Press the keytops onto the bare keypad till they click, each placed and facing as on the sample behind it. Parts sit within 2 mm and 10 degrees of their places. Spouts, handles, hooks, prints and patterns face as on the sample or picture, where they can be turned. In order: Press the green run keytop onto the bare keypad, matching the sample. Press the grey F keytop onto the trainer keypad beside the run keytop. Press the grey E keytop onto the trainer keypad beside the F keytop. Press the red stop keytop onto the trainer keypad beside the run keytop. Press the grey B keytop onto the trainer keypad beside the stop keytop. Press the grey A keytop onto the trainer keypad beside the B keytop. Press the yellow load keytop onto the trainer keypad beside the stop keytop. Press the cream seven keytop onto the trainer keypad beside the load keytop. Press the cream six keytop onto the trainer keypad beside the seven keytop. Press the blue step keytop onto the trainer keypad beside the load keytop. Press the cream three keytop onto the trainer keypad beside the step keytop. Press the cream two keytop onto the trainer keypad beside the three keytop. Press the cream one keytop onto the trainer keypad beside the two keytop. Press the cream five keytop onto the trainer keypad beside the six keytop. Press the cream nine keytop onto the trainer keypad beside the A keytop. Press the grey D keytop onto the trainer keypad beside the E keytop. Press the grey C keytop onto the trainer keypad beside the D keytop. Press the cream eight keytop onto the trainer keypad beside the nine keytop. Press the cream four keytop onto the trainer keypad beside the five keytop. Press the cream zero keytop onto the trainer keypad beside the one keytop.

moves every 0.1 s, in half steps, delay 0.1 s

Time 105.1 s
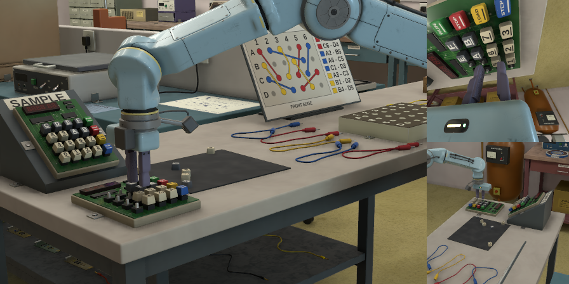C512 R465583548500600500563500423025e543509551

R532498619500530500500
R536500628500532500500
R537504634500532500500
R535506630500532500500
R536506632500532500500
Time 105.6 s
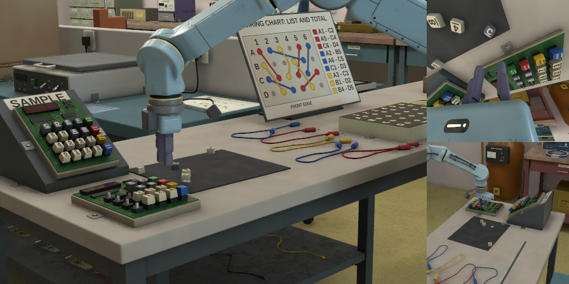C512 R476584585500600500535500406025e548497570

R536508632500532500500
R537510634500532500500
R536512632500532500500
R536514632502534499500
R533516627499532498500
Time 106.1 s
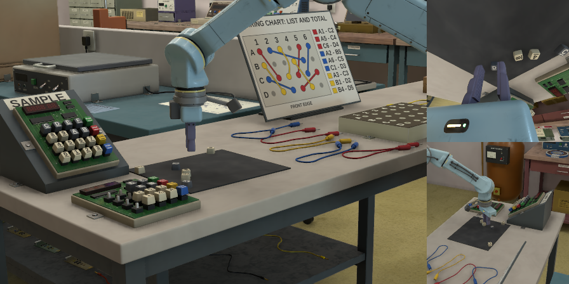C512 R487587622500600500505500400025e551496588

R534518624500530500500
R532518610500526500500
R522514583500520500500
R514510554500514500500
R507504528
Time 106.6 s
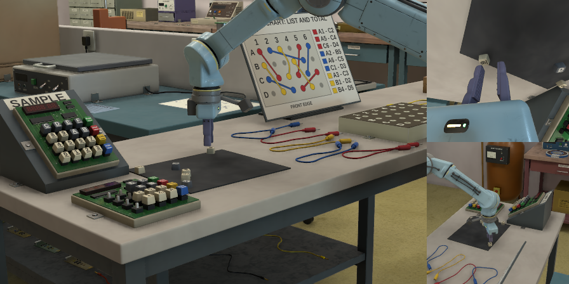C512 R494591647500600499483499401025e552502601

R503502510502502499500
hold
hold
R500500500
hold
R500504500
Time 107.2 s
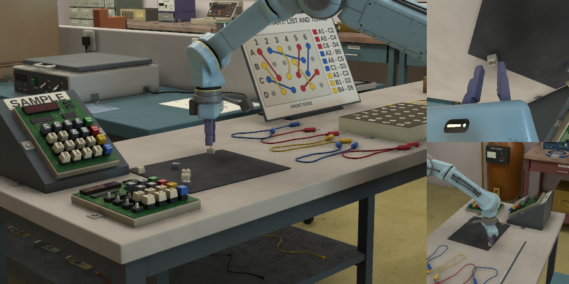C512 R495591649500600500481500402025e552503603

R499512498
R499516498
R499514498
R500508500500500500475
R501504502
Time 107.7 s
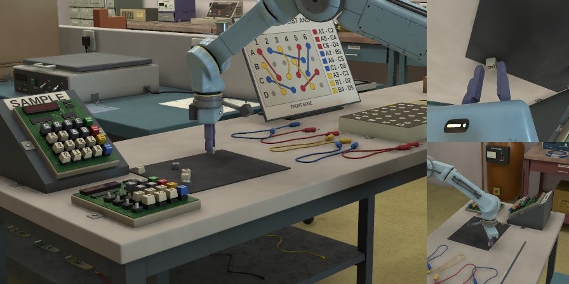C512 R495594649500600500482500402023e551505603

hold
hold
hold
hold
hold
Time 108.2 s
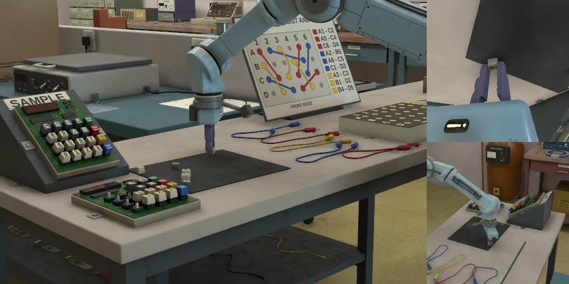C512 R495594649500600500481500402015e551505604

R500478500
R499460494
R488462463500490500500e501476470
R473478426500480500500e493478452
R463484393500472500500e491478439
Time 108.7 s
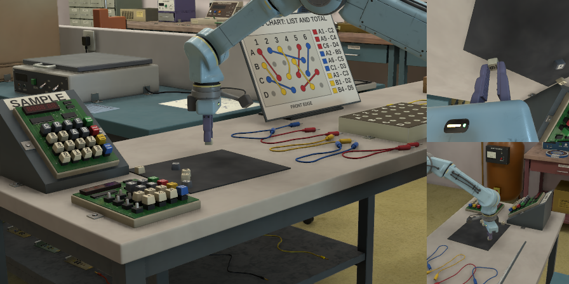C512 R493588644500600500487500401015e552501601

R461484381500470500500
R458486375500468500500
R456488374500466500500
R456490374500466500500
R458492373500468500500
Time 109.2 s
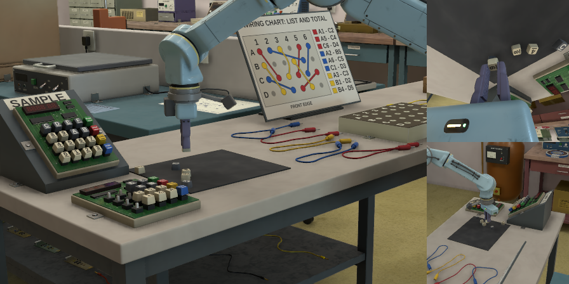C512 R480583607500600500520500402015e549497580

R458494373498468501500
R458494375498468501500
R457492376500468500500
R457492376500468500500
R459496380500468500500
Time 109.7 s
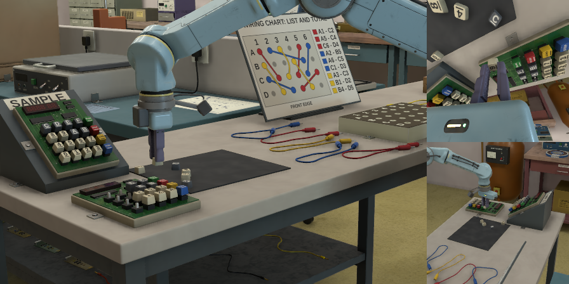C512 R469582576500600500546500411015e545501567

R462500387500470500500
R471506409500478500500
R477510433498484501500
R485510463498490501500
R494508483
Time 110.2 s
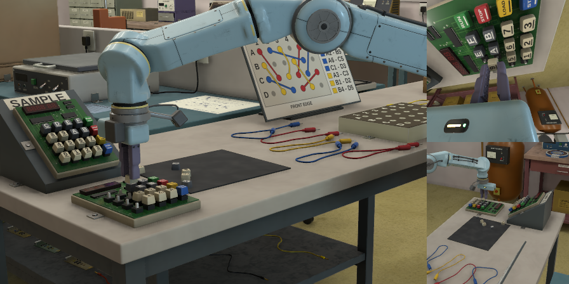C512 R460583551500600500565500424015e540515555

R499504494500498500500
R500502500
hold
hold
hold
R500512500
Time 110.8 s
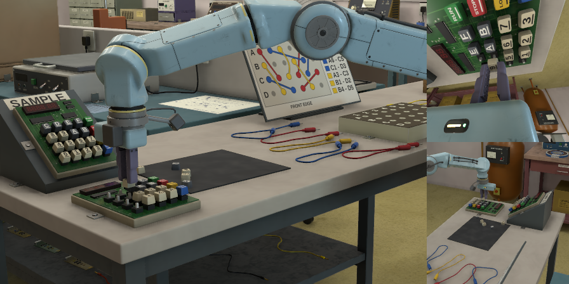C512 R459584550500600500566500425015e540518554

R500522500500498500500
R500524500
R500522500
R498530501
R496542500
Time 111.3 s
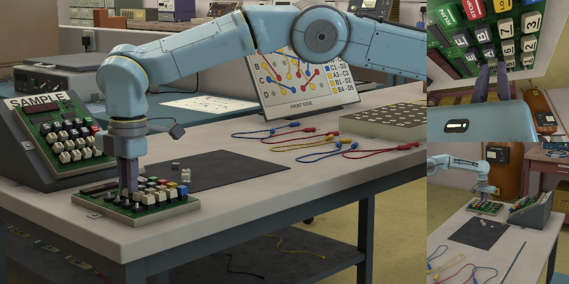C512 R459588550500600500567500425015e539520554

R496550500
hold
R498528501
R500504500
R500500500
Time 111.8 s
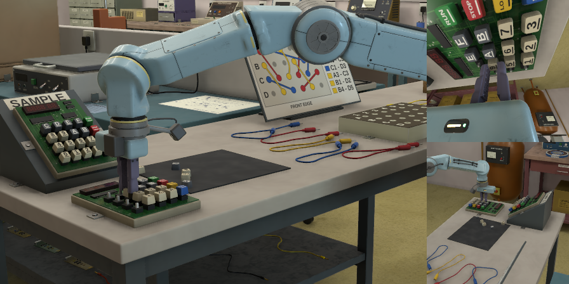C512 R459588550500600500567501425015e539519554

R500498500
hold
hold
hold
R500490500
R501480502
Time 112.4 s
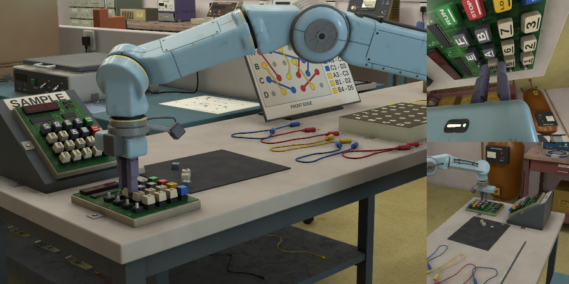C512 R459587550500600500567500425015e539519554

R499482503
R500494500
R500500500
hold
hold
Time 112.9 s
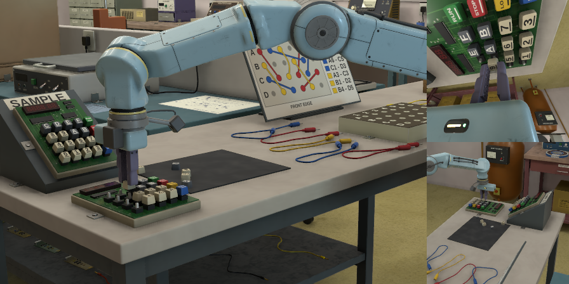C512 R459584550500600500567500425015e540518554

hold
R499508498500502500500
R501516497500504500500
R501520497
R500522500
R496534502
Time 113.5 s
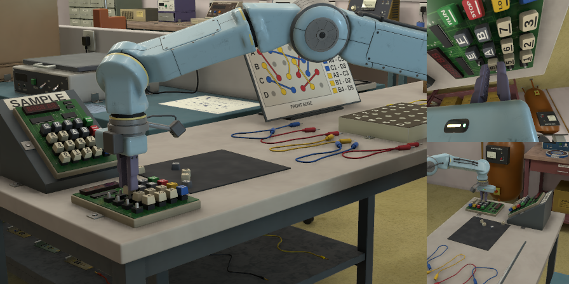C512 R459588550500600500565500424015e539519554

R496550500
R496560500
hold
R497536499
R500510500
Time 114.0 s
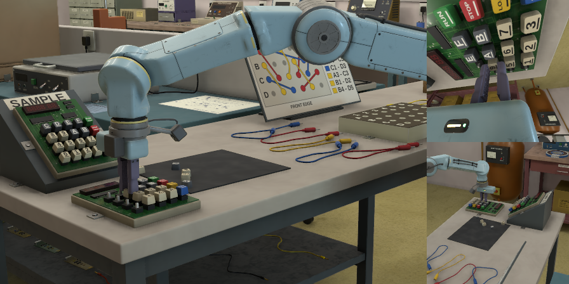C512 R459588550499600501565501424014e539520554

R500504500
hold
hold
R500504500500500500510
R500504500500500500509
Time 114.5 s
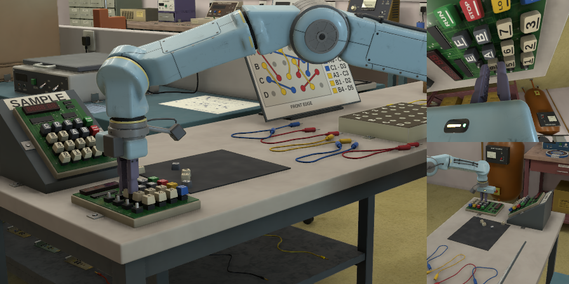C512 R459588550500600500565500424016e539519554

hold
hold
R498492501
R500476500
R502468517500516500500
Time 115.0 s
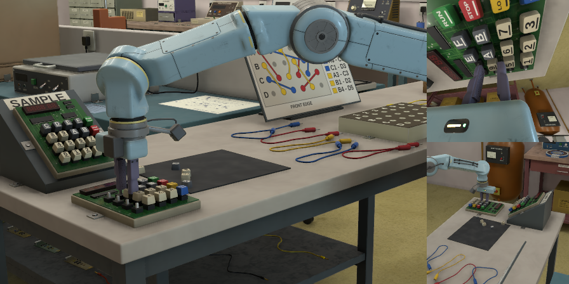C512 R459586550500600500565500424024e539518554

R508478546500546500500
R512492572498572501500
R517496590499588503500
R519500598499598503500
R520502600499600503500
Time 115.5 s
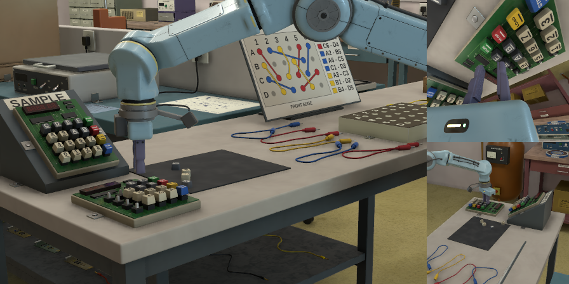C512 R463583567498600500511500401024e542510559

R518504601501600502500
R518512601501600502500e499500516
R518520601500600500500
R520518600500600500500
R520516600503600501500
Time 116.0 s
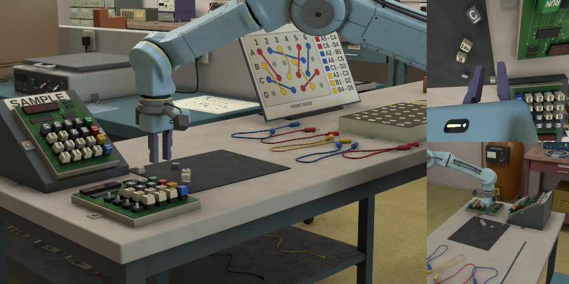C512 R469586598498600503419500442024e542508567

R518518596503596501500
R515518582502582499500
R513516565502564499500
R509512540502542499500
R505508522500522500500
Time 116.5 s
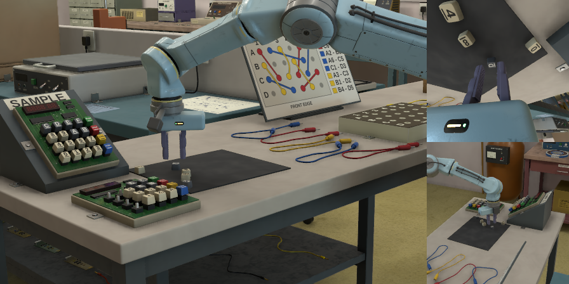C512 R474591617501600506400500507024e540515574

R501504511501508502500
hold
R499500498500500500500
hold
hold
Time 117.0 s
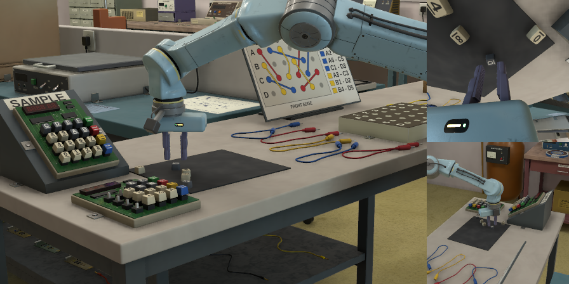C512 R474591619500600506401500511024e540515574

R499508498500498500500
R499514498
R500514500
R500512500500500500476
R502508499
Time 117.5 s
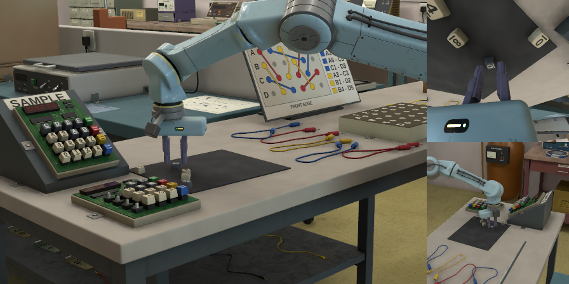C512 R474594619500600506401500510021e539517574

hold
R502500499
hold
hold
R501478502
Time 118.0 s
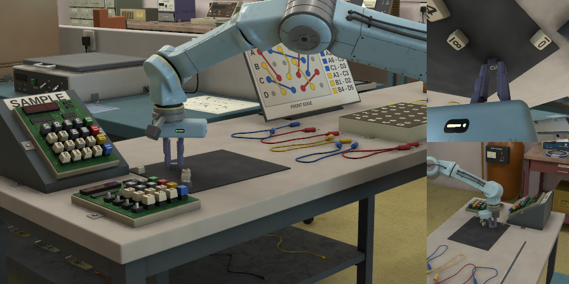C512 R474594618500600506401500510015e539516574

R500458496500494500500
R493462472500470500500
R483478446500442500500
R477482424500420500500
R475480412500406500500
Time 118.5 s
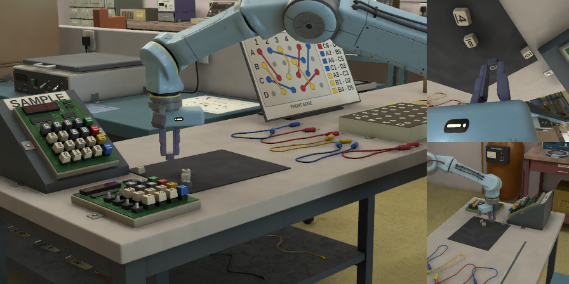C512 R471586608498600505404500470015e542510570

R472486406502400499500
R472488406501400502500
R472484406501400502500
R474482405500398500500
R475490407500400500500
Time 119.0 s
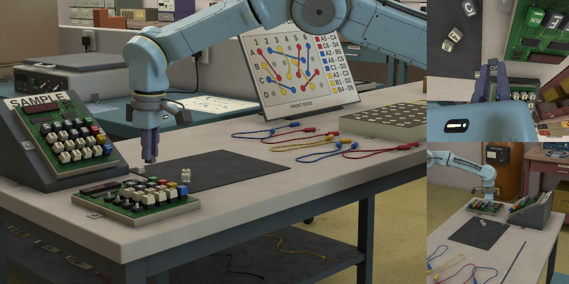C512 R463582585494600503461500408015e543507565

R474498410500402500500
R475500412500404500500
R477502415499410503500
R481506433499428503500
R486510451500446500500
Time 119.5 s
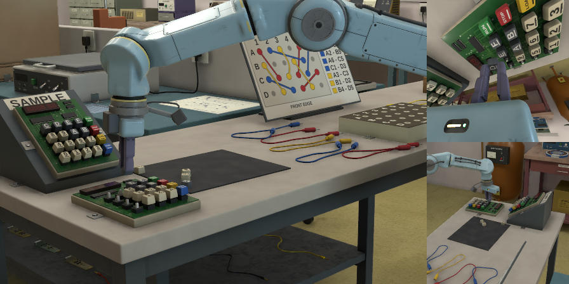C512 R456582559494600497553500415015e539517560

R493512472500468500500
R496508488500488500500
R499502498500496500500
hold
hold
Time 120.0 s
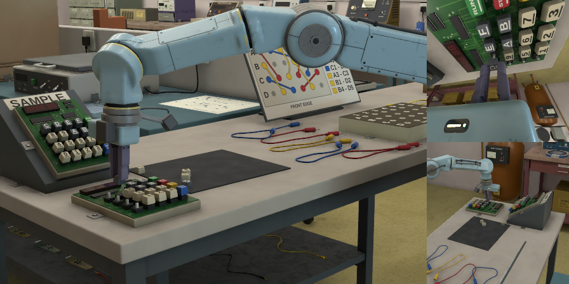C512 R455584555495600496566500424015e538522559

R500500500
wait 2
R500510500500498500500
R500520500
R500524500
R500524500
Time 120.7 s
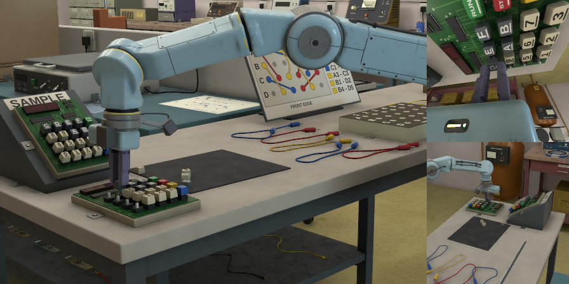C512 R455587555496600496566500425015e538523559

R498534501
R495550498
R493558499
R493558499
R497530499
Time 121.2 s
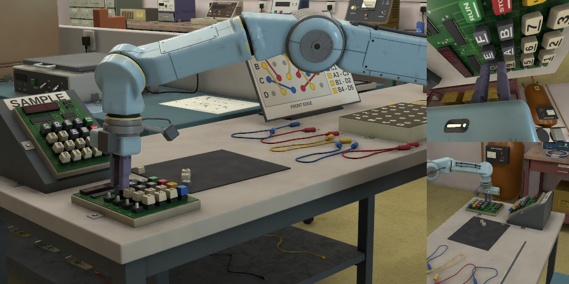C512 R455588555494600497566501425014e537524559

R500504500
R500496500
hold
hold
R500496500500500500510
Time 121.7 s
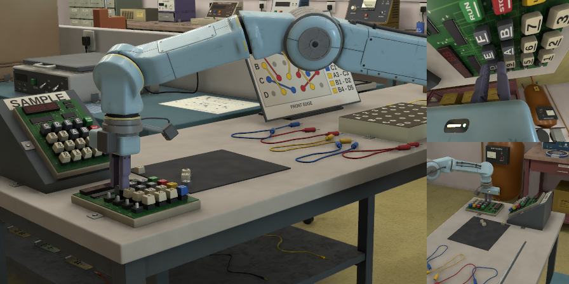C512 R455588555496600496566500425015e538523559

R500496500500500500509
hold
hold
R500498500
R500484500
R501470502500504500500
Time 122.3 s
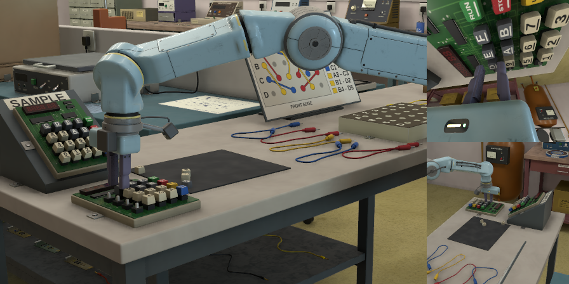C512 R455587555496600496566500425024e538523559

R508478512499530503500
R518494522497558504500
R525498532497580504500
R527500536499594503500e523448479
R528500537499598503500e521458471
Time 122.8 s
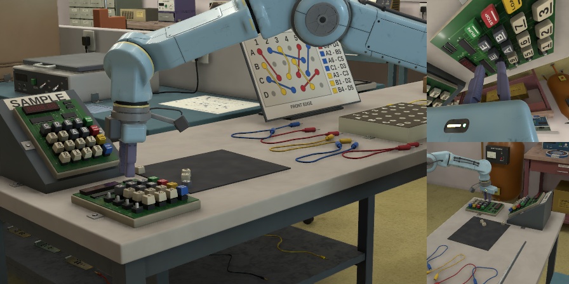C512 R458583560492600497532500405024e542511558

R531500538500600504500
R530500541500600504500
R531502538502600504500
R531502538504600503500
R532502540504600503500
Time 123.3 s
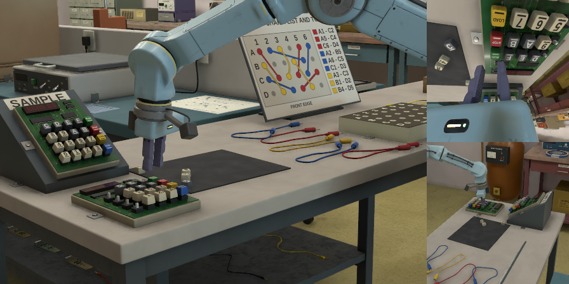C512 R468583571490599509434500425024e547502548

R532508540503600501500
R533518537504598500500
R532526535504596500500
R531530534504592500500
R525526527504574498500
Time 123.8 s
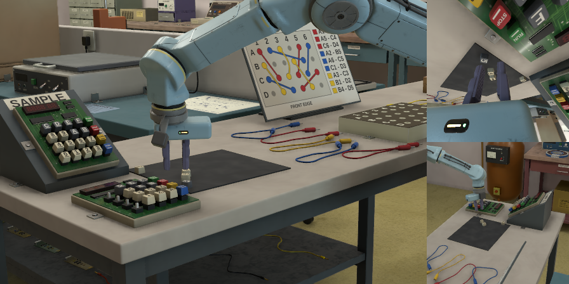C512 R477587582501598518400500509024e546508541

R519518519504552498500
R511510512502530499500
R505504504500514500500
R501502502
hold
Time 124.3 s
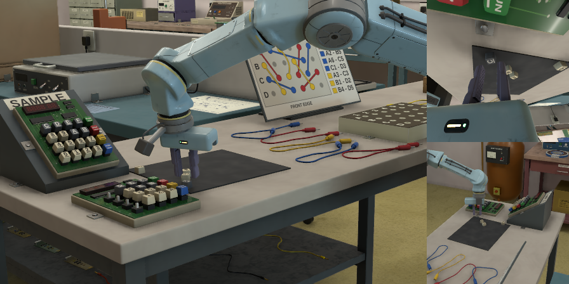C512 R481591585508598518410500544024e545512541

hold
hold
R501508502500502500500
R502514504500504500500
R502516504
R502512504500500500476
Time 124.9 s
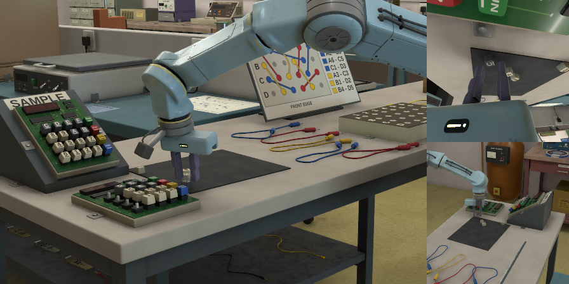C512 R481593586509598518411500545024e544513541

R503506501
R502502499
hold
hold
R500480500
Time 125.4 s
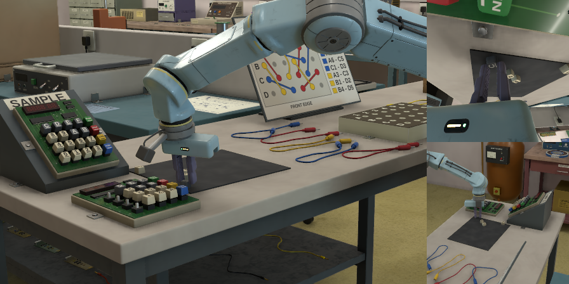C512 R481594586509598518411500545015e544513541

R499458498500496500500
R489446488500470500500
R476448474500442500500
R467462465500420500500
R461480459500406500500
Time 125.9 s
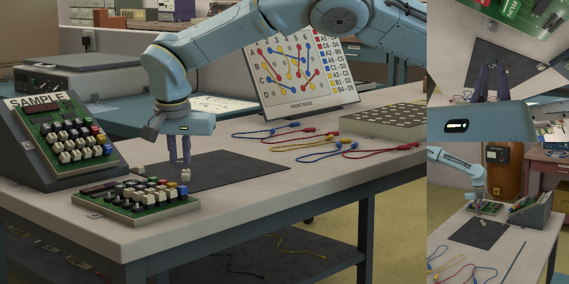C512 R478582582503598519401500515015e547506541

R458492457501402502500
R458498457501400502500
R458500454501400502500
R458500454501400502500
R460500453501400502500
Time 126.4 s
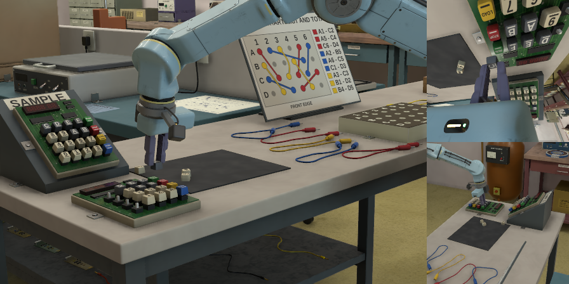C512 R465581569485598512438500422015e548501548

R461500455500402500500
R463500454500402500500
R462500452501400502500
R463498454501402502500
R467500458500410500500
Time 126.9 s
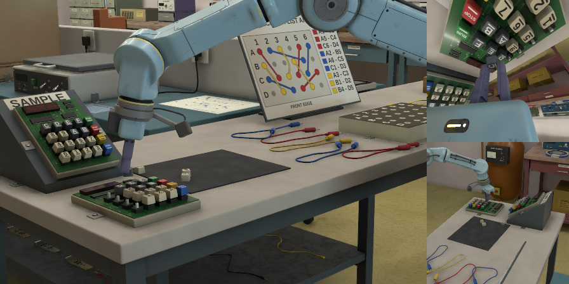C512 R454581556481598495526501404015e543509557

R474508466500426500500
R481514476498446501500
R489510488498470501500
R495506496500486500500
R500502496
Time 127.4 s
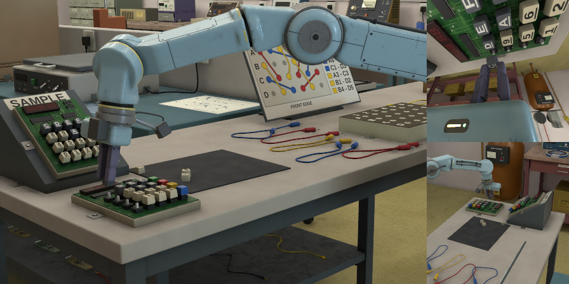C512 R449583551485598487565500424015e538521560

R501504497
R500502500500500500500
hold
hold
R500510500500502500500
R499522498
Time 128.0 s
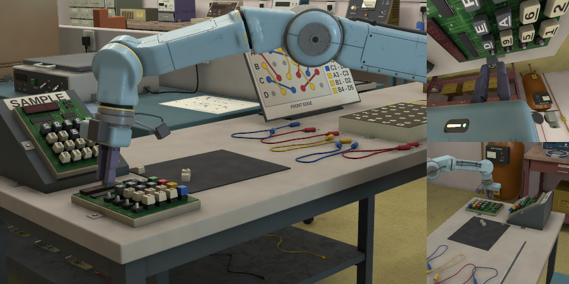C512 R449583550485598487566500425015e538522560

R499524498500502500500
R499524498
R497534499
R493548499
R492558497
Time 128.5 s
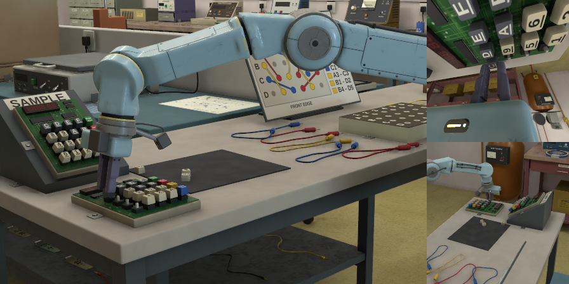C512 R449588550484598487565501424015e537525560

hold
R496530497
R500502500
R502496499
hold
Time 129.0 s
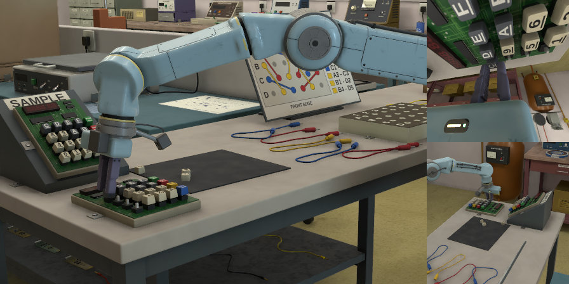C512 R449588550485598487565500424015e538523560

hold
R500496500500500500510
R500496500500500500509
R500496500
hold
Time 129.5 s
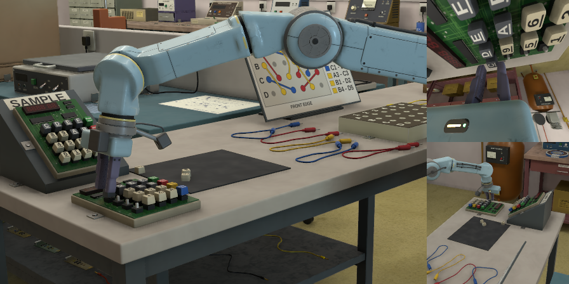C512 R449587550484598487565500424024e538523560

R500498500
R500484500
R502472504500506500500
R509476518501532497500
R518490536504560494500
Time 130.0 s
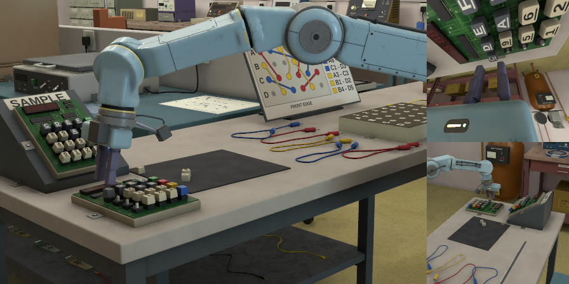C512 R450583552484598489556500417024e539519559

R526498550503582492500
R529500557502598490500e513468482
R531502561501604488500
R532502558498602487500
R533502560496604488500
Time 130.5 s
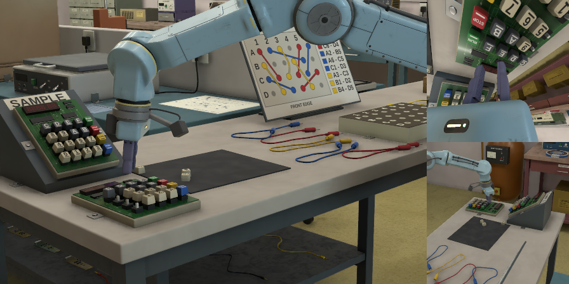C512 R459583567490599503469500405024e542510556

R534502557495604491500
R534504557494606492500
R531502556492604493500
R531508556490604494500
R530512554489602497500
